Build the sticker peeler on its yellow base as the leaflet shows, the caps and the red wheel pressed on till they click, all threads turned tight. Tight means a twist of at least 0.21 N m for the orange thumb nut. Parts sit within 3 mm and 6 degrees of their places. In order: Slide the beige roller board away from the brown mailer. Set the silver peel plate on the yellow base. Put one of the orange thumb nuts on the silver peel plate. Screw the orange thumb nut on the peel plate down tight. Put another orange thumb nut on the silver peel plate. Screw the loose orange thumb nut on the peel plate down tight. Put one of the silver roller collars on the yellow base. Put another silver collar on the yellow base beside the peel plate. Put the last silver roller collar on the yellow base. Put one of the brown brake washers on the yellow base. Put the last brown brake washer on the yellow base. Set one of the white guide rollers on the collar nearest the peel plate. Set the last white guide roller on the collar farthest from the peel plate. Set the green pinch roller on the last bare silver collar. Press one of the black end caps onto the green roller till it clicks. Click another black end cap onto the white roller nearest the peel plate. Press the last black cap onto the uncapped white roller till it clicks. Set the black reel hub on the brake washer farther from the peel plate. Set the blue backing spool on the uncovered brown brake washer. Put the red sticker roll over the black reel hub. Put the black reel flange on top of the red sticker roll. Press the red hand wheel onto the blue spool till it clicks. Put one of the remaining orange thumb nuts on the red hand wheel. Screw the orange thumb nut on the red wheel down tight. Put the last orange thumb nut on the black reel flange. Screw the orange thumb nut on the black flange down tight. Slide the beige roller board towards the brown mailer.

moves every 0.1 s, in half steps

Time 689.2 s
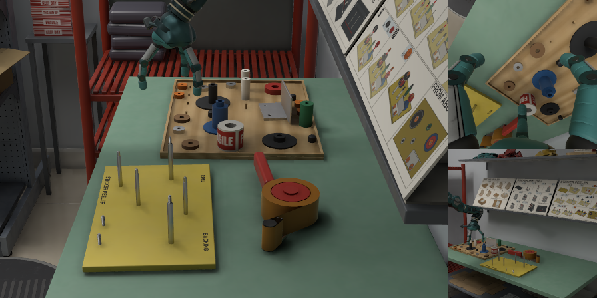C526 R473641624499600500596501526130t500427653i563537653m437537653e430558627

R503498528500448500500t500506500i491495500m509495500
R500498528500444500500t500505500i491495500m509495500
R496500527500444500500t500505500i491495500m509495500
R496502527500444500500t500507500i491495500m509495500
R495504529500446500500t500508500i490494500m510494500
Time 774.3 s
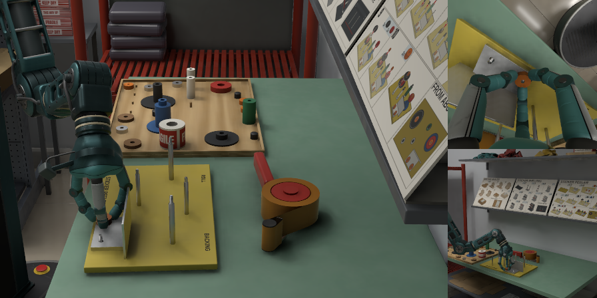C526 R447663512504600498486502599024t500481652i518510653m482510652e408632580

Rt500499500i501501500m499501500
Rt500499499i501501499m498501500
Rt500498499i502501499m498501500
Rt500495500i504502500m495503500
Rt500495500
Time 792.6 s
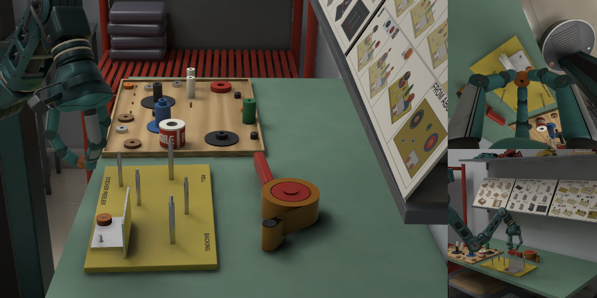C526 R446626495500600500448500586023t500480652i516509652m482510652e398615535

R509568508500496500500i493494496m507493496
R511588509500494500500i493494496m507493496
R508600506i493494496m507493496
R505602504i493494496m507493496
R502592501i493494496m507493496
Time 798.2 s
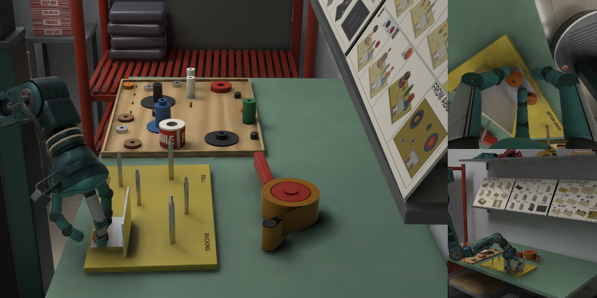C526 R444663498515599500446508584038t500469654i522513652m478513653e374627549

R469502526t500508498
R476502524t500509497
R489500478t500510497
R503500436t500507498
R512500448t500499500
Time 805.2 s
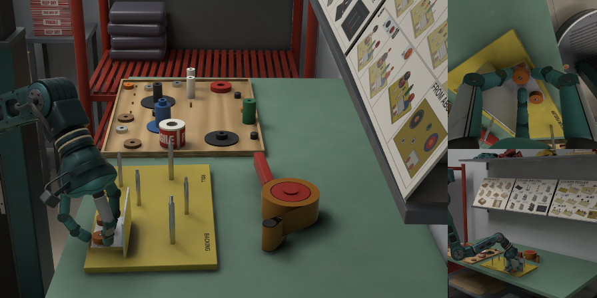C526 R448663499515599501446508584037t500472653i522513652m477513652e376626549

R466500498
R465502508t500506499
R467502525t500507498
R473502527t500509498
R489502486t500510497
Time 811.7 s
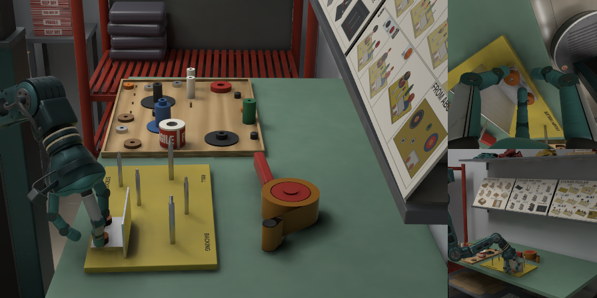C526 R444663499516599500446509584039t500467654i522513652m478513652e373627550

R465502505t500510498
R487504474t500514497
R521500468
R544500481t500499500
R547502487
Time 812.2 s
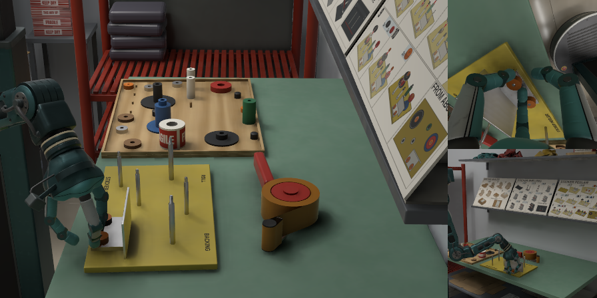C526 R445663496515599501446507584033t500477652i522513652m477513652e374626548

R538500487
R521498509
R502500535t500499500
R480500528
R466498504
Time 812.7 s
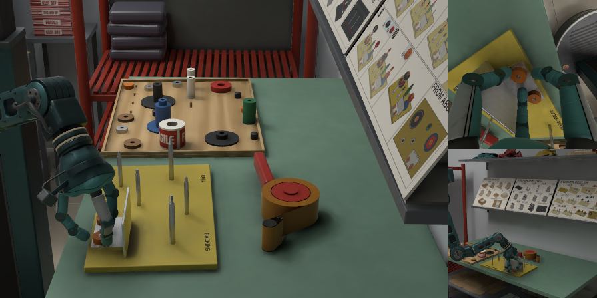C526 R447663499515599500446508584037t500470654i522513652m478513652e376626549

R454502512
R451504525t500506498
R465504505t500510498
R490504474t500514497
R522500466
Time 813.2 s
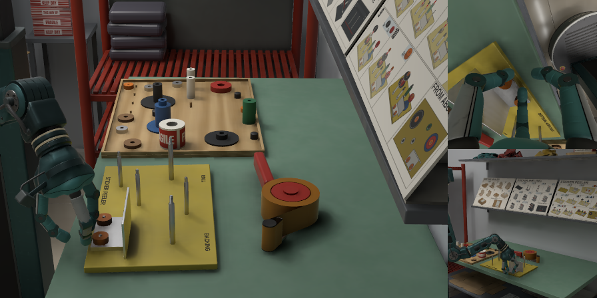C526 R440663497515599500446508584033t500477652i522513652m478513652e371627551

R544500481t500499500
R547500487
R536500488
R520498511m502499500
R502500535t500499500
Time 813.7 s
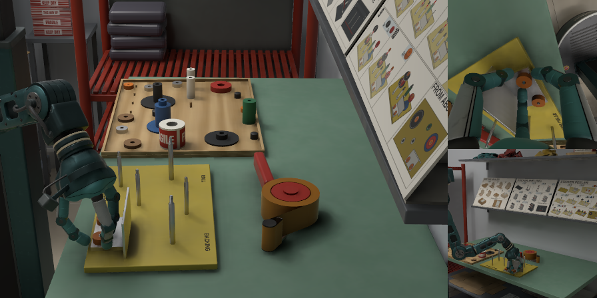C526 R448663497515599501446508584034t500475652i522513652m477513653e378625547

R481500526
R466500504
R454502512
R451502525t500507499
R466502504t500510498
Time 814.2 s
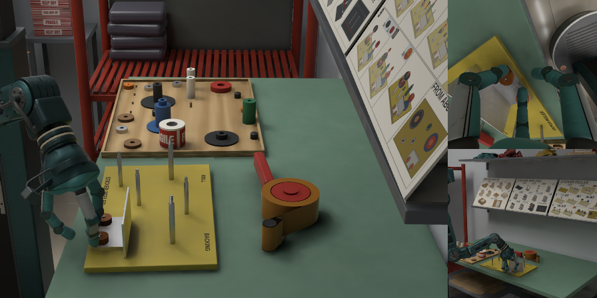C526 R440663500515599500446508584039t500467654i522513652m478513653e371627552

R490502474t500514497
R522500466
R544502481t500499500
R547502487
R537498489
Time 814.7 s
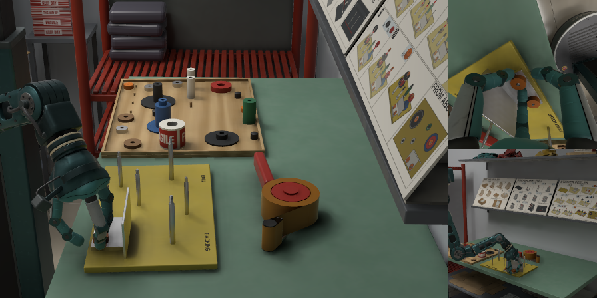C526 R447663495515599501445507584035t500476652i522513652m476514653e376626547

R521498509
R502500535t500499500
R481502526
R466500504
R454500512
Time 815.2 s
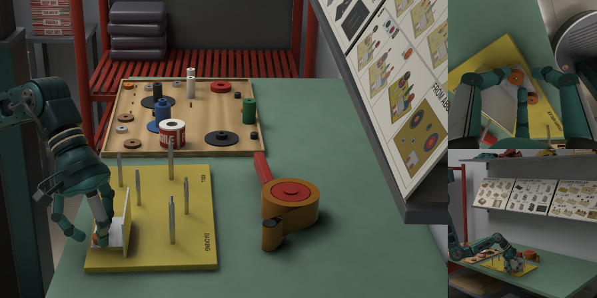C526 R445663498515599500446508584038t500469654i522513652m478513653e375626549

R451502525t500506498
R468502505t500510498
R490504474t500513497
R522500466t500507498
R544502481t500500499
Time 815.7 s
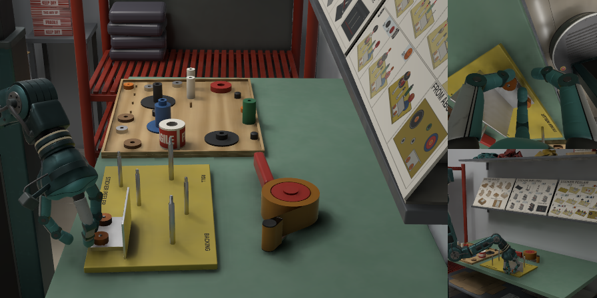C526 R442663496515599501446508584032t500478651i522513652m478513653e373627549

R547500487t500497501
R535498485500498500500
R522498489499492504500
R509500502497484510500
R501500511497478513500m504498499
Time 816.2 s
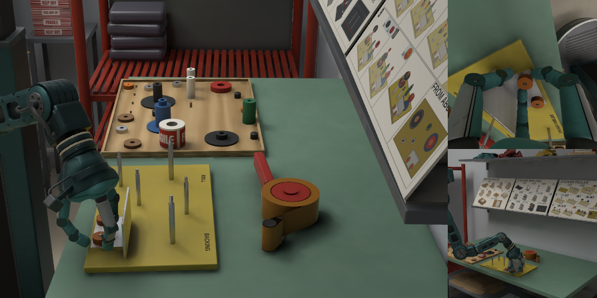C526 R449663495510600501439505579035t500475653i522513652m477513653e380625545

R499500514498478512500m504498499
R498500512499486507500
R499500504500494503500m500500499
Rm499501500
hold
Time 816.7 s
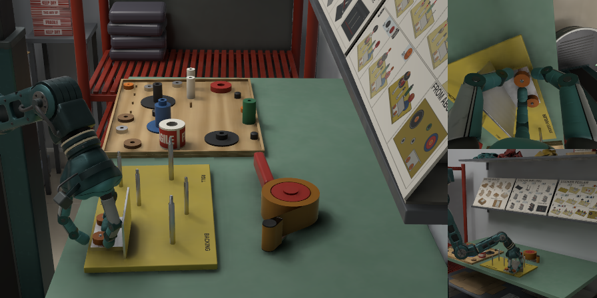C526 R448663497505600501432503573033t500475653i522513652m479512652e381624545

Rt500503500i498499500m502499500
Rt500505500i496498500m504498500
Rt500505500
Rt500505500i496498500m504498500
Ri496498500m500500501
Rt500500499i496498500
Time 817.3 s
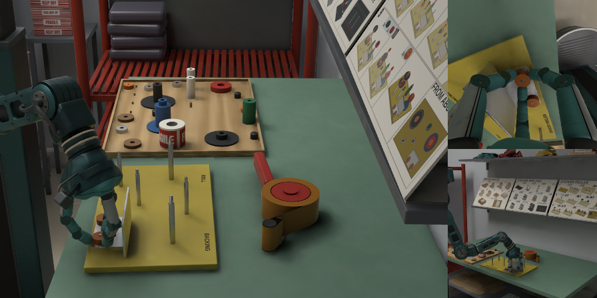C526 R448663497505600501432503573025t500480653i517510653m481511653e381624545

Rt500508497i492495496m509495496
Rt500521489i477486485m525485484
Rt500526486i471483479m531482478
Rt500525486
R500500500500502500500t500526485i470483477m531482477
R500500500500512500500t500529482i466481473m534480473
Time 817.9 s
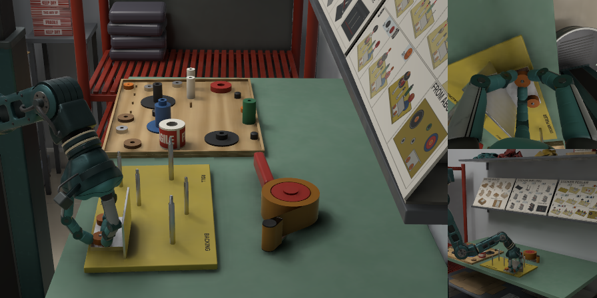C526 R448663497505600501433503574021t500482652i516509652m483510652e381624545

R499500502500524500500t500532479i464479468m537478468
R499498502500530500500i463479467m538478467
R499498502500532500500t500532479i463479468
R499498502500532500500
R499498502500532500500
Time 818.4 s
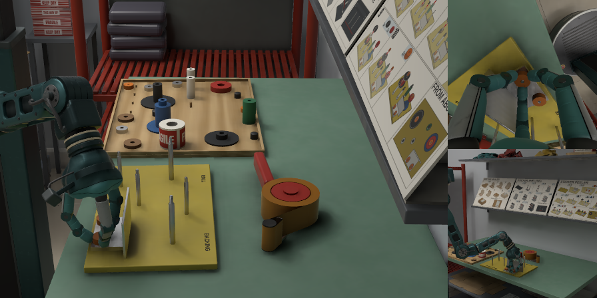C526 R448663497505600500452503588020t500482652i516509651m483510652e382624546

R499498502500520500500
R502498501500510500500
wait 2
Rt500525485i470483478m531482478
Rt500509496i489494494m512493494
Rt500499500i501500500m500500501
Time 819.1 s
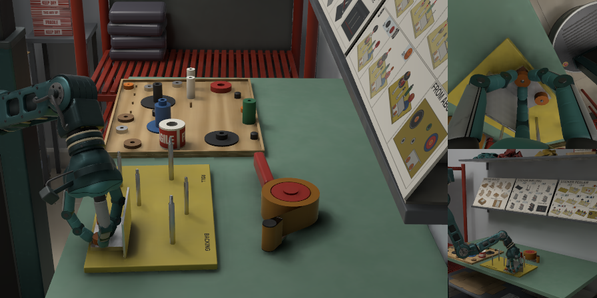C526 R448663497505600499459503591022t500481652i517510652m483510652e383624546

Rt500499500m499501500
Rt500499500i501501500m498501500
Rt500499499i501501499m498501499
Rt500496500i503502500m496502500
Rt500495500i504502500
R497500500
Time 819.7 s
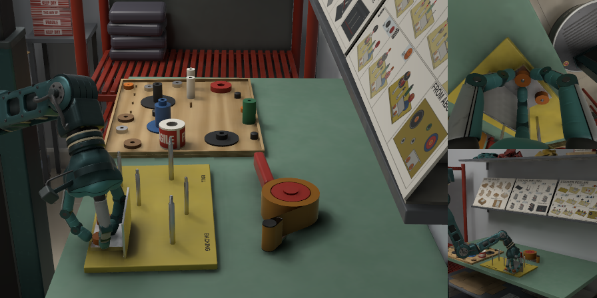C526 R448663497505600499460503592030t500477652i520512652m479512652e383624546

Ri501501500
R500500500500498500500
R500500500500488500500
R500500500500476500500
R498500499500470500500
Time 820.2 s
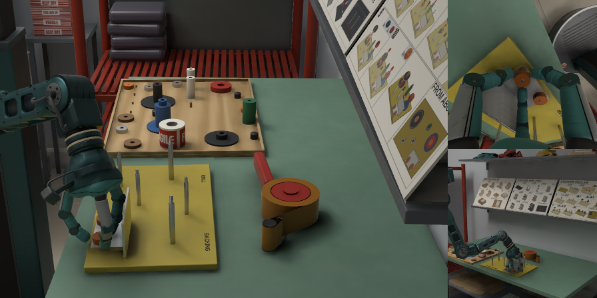C526 R448663497505600500453503588035t500474652i522513652m478513652e383624546

R498500499500468500500
R500500500500468500500
R500500500500470500500
R500500500500482500500
hold
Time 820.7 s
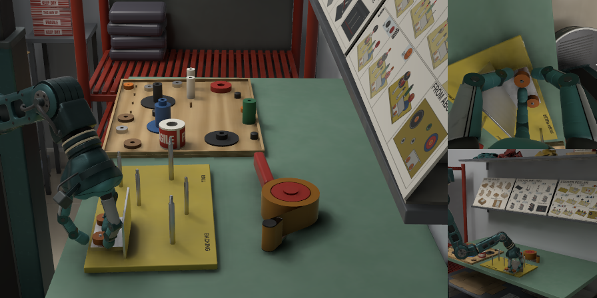C526 R448663497505600501433503574035t500474652i522513652m478513652e381624545

hold
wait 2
R501500498500498500500t500505500i496498500m504498500
hold
Rt500505500m504498500
Rt500505500i496498500m504498500
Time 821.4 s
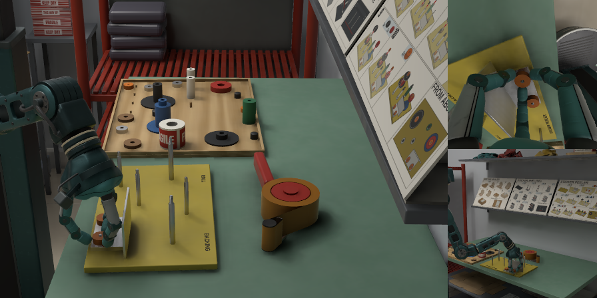C526 R448663497505600501432503573027t500479652i519511652m480511653e381624545

Rt500505500m499500500
Rt500501500i500500501m501499500
Rt500513494i485491492m517490491
Rt500522487i473484481m530483480
R499500502500508500500t500521488i475486483m527484482
R497500503500520500500t500523486i472484480m530483479
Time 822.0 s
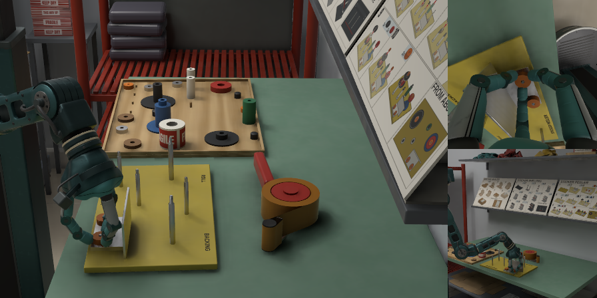C526 R448663496505600501435503576022t500483652i516509652m482510652e381624545

R499498504500528500500t500525485i469483477m533481475
R499498504500530500500t500528483i466481473m536479472
R499498504500532500500t500531480i463479469m539478468
R499498502500532500500m538478468
R499498502500526500500
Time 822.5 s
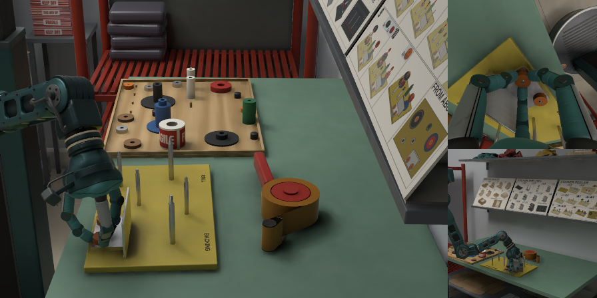C526 R448663497505600499456503590020t500483652i516509651m483510651e383624546

hold
R499498502500506500500
hold
hold
R499498502501504498500t500517491i479488487m521488487
Rt500501500i499500500m501500500
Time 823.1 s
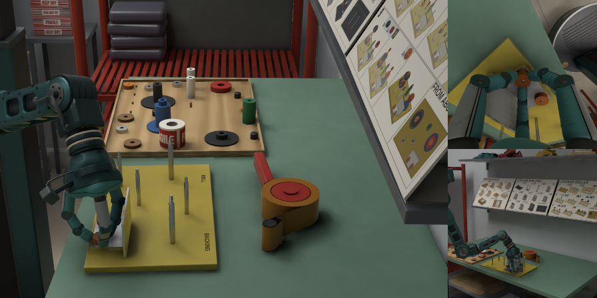C526 R448663497505600499459503591021t500483652i516509651m483510651e383624546

Rt500499500i501500500m499500500
Rt500499500i501501500m499501500
Rt500499499i501501499m499501499
Rt500499499i502501500m498501500
Rt500497499i503502500m497502500
Ri502501500m498501500
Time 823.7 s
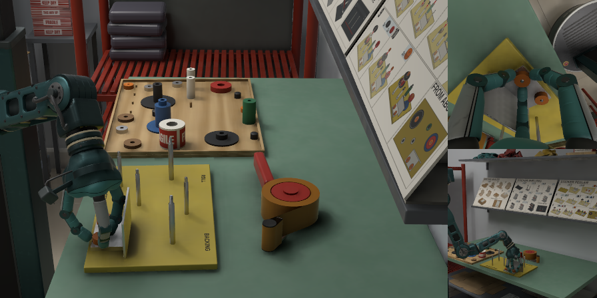C526 R448663497505600499460503592029t500478652i520511652m480512652e383624546

hold
Rt500498500i501501500
R500500500500494500500t500498501i501501501m499500501
R500500500500482500500
R500500500500472500500
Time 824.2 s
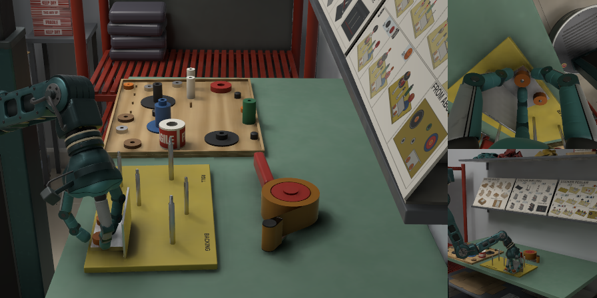C526 R448663497505600500453503588034t500474652i522513652m478513652e383624546

R500500500500468500500
R500500500500468500500
R498500499500468500500
R500500497500476500500
R500500500500488500500
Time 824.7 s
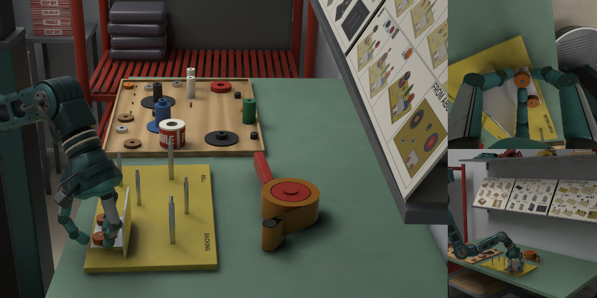C526 R448663497505600501433503575034t500475652i522513653m478513653e381624545

hold
R502500501
hold
Rt500505500i496497500m504497500
hold
Rt500505500i495497500m505497500
Rt500505500i495497500m505497500
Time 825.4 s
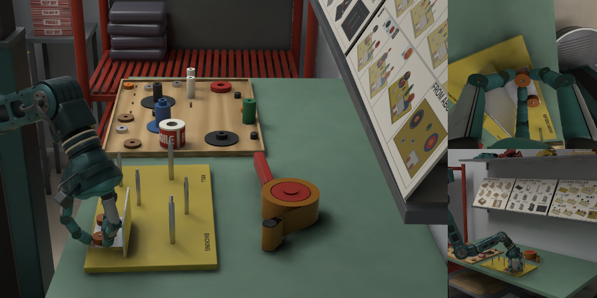C526 R448663497505600501432503574026t500479653i518511653m481511653e381624545

Rt500505498i493496497m508496497
Rt500518490i477487485m523487485
Rt500529482i465480471m536479471
Rt500532479i462478466m539478466
R500500500500506500500i463478468
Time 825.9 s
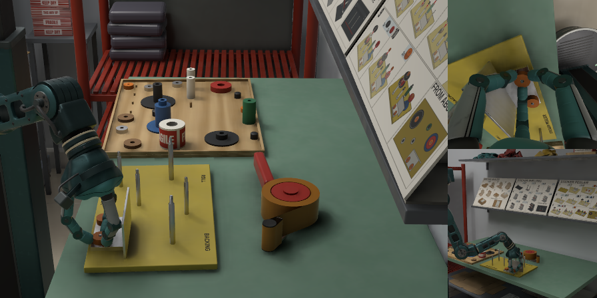C526 R448663497505600501432502574021t500481652i516509652m483510652e381624545

R500500500500518500500m538478467
R500498503500528500500
R500498503500532500500
R500498503500534500500
R499498502498534499500
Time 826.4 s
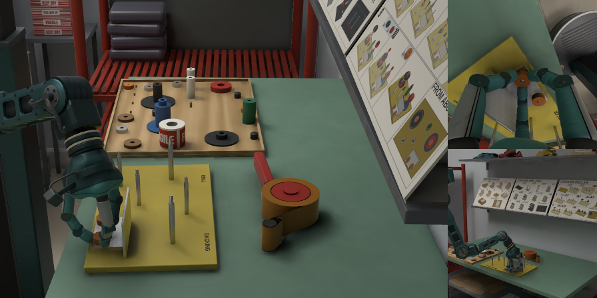C526 R448663497505600500453502588020t500482651i516509652m484509652e382624545

R500498500498526499500
hold
hold
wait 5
Rt500516492i479488487m522487487
R499498502t500499500i499500500m501500500
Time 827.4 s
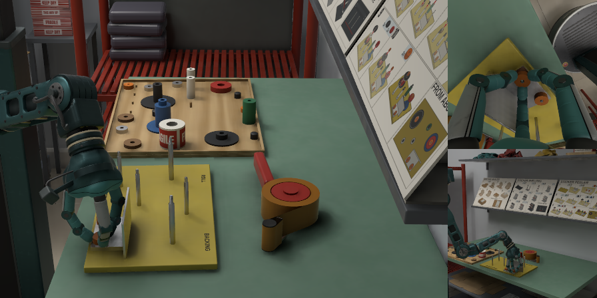C526 R448663497505600499459503591021t500482651i516509652m483510652e383624546

Ri501500500m499500500
Rt500499500i501501500m499501500
R500500500t500499499i501501499m499501499
Rt500498499i502501499m498501499
Rt500493500i506504500m494503500
hold
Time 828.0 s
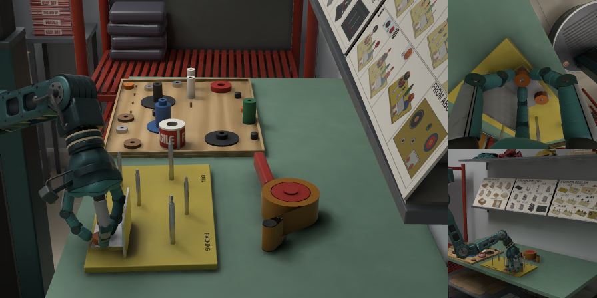C526 R448663497505600499460503592031t500476651i520512652m480512652e383624546

Rt500496501
hold
R500484500
R502456501
R507424503502496501500
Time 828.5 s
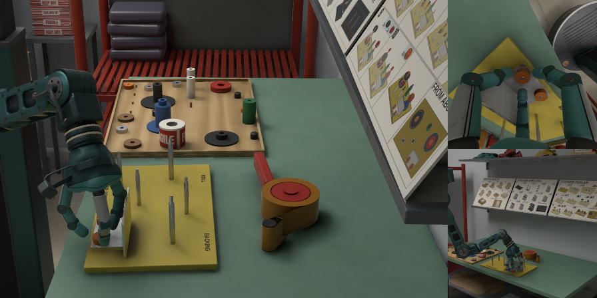C526 R448659497505600499460503592039t500472652i524514652m476514652e384623545

R517402511500490503500t500499500
R535400523499480504500
R555412537501468506500
R563440543502462507500
R555474540501466506500
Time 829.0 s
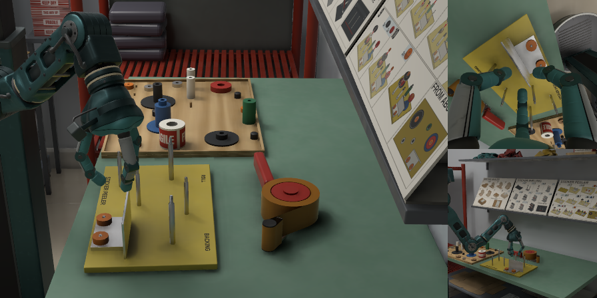C526 R457638503503600500445502583040t500471652i524514652m476514652e398617542

R536498529502476504500
R514502514
R503500503500498500500
hold
hold
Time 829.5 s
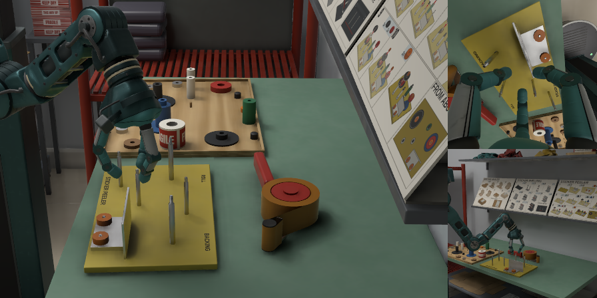C526 R463637507500600500434500575040t500471652i524514652m476514652e401616542

B498500503
B494500511
B487500523
B480499535
R502498507 B473499547
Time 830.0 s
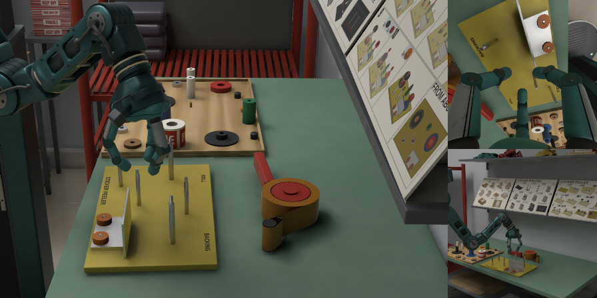C526 R467637517500600500430500571040t500471652i524514652m476514652e403616549

R501498508500498500500 B468498556
B462498565
R499500502 B458497572
B455497577
B454497580
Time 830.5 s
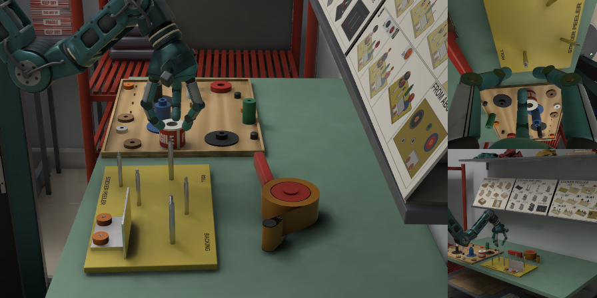C526 R477637559500600501416499554040t500471652i524514652m476514652e407616580

R499498502 B453496581
B453496582
B454496579
B457497574
B461497568
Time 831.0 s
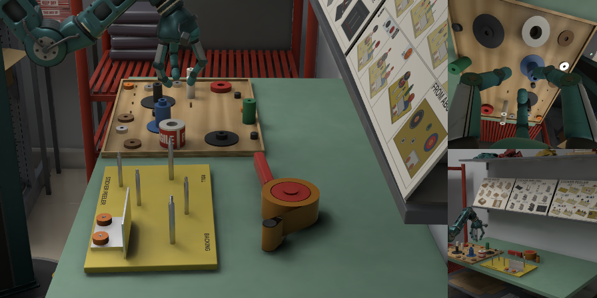C526 R475637618500600500404500528040t500471652i524514652m476514652e403616617

B465498560
B470498550
B476499540
R501500496 B483499530
B490499518
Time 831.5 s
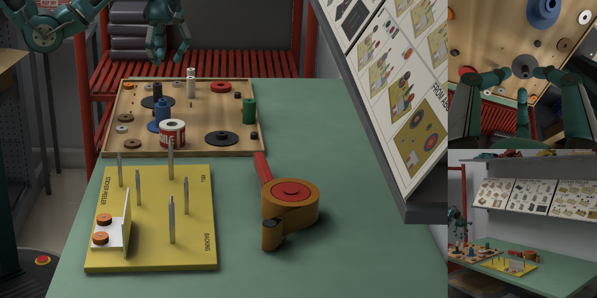C526 R464637656500600500400500509040t500471652i524514652m476514652e395616638

B497499510
R502502494 B505499512
B513500526
R501500498 B521500545
R502500501 B527501559
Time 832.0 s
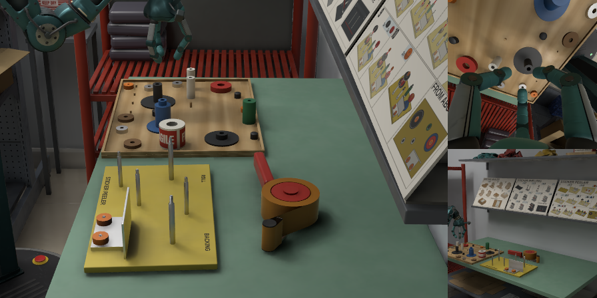C526 R465637662500600500400500502040t500471652i524514652m476514652e397616639

R503500503 B532502570
B535502577
B537502580
B537503579
R499500502 B535503577
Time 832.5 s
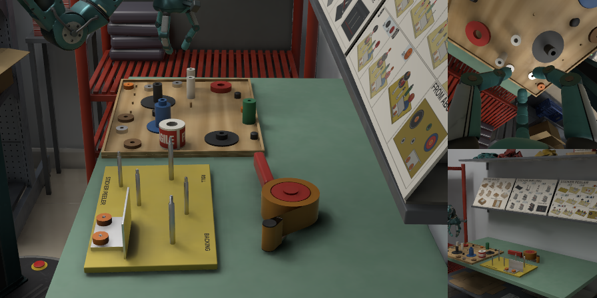C526 R469637679500600500402500479040t500471652i524514652m476514652e409616643

B531502567
R499500502 B526502554
R498500499 B519501541
B512501525
hold
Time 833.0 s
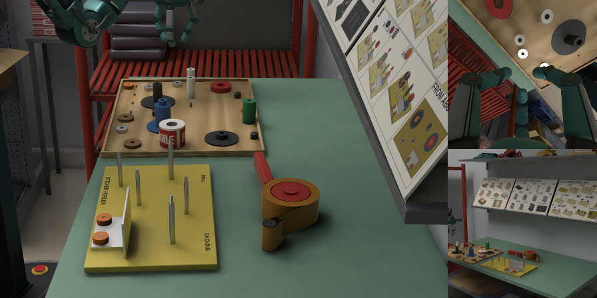C526 R468637695499600500408499460040t500471652i524514652m476514652e415616646

R498498499
hold
hold
hold
hold
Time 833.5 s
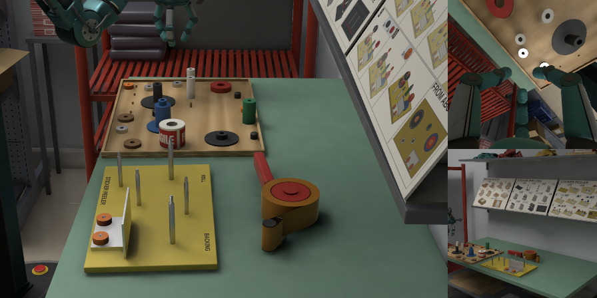C526 R468637695500600500409500460040t500471652i524514652m476514652e415616646

hold
hold
R504524495500502500500
R508550491500504500500
R506578489500504500500
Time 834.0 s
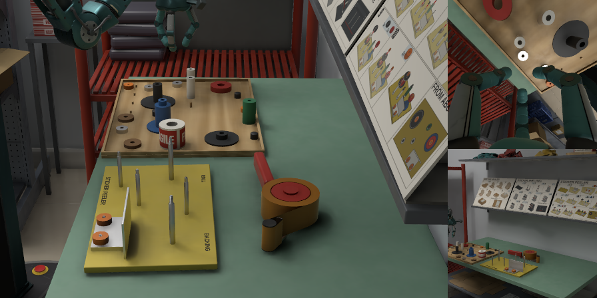C526 R468640694500600500408500460040t500471652i524514652m476514652e414617644

R505588494
R501580496
R501558498
R500532500
hold
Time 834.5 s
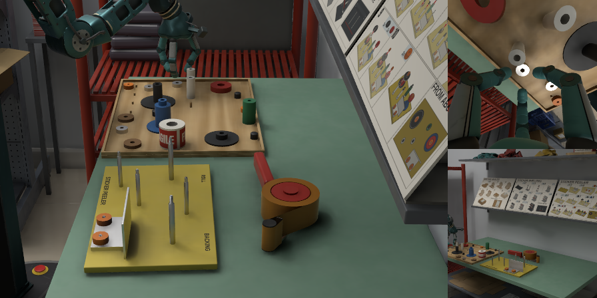C526 R469659693500600500408500462040t500471652i524514652m476514652e411620640

hold
hold
R498518499t500501500i498499500m502499500
R500536497t500508497i490494496m510494496
R500542497t500502499i498499499m502499499
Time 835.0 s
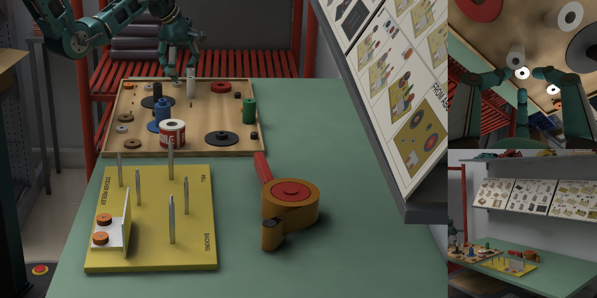C526 R469662693500600500408500462034t500474652i522512651m478512652e410621639

R501534498t500508498i490494496m510494496
R500520500t500497502i505503502m495503502
hold
Rt500495502i507504503m493504503
Ri503502501m497502501
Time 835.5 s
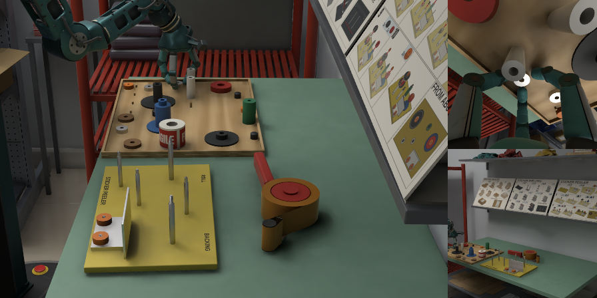C526 R469667693500600500408500462036t500474652i523513652m477513652e409621638

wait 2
R500502500
hold
Ri499500500
hold
Rm501500500
hold
Rt500505500i496498500m504498500
hold
Rt500505500i496498500m504498500
Rt500505500i496498500m504498500
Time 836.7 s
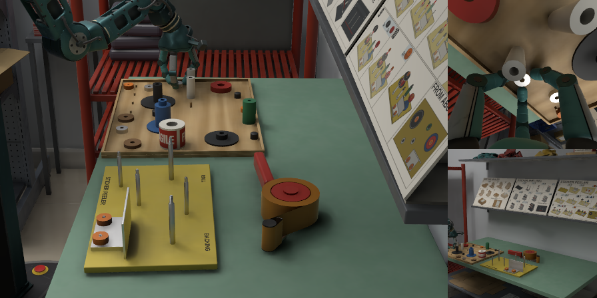C526 R469667693500600500408500462030t500477652i520512652m480512652e409621638

Rt500505500i496498500m504498500
Rt500505500i496498500m504498500
Rt500502499i498499499m502499499
Rt500505497i494496496m507496496
R501504498t500507496i491495495m509495495
